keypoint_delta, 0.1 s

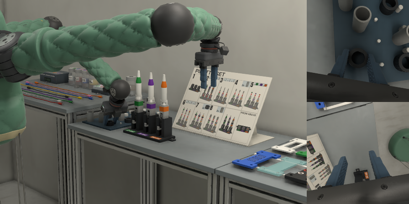R 203 317 1836, 0 100 0, -71 0 -70, 46. L -200 566 2266, -27 82 51, 88 0 48, 37. Camera 591, 0 20 98, 100 0 0

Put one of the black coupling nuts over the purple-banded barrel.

R500500500 L499499499469500483534501518
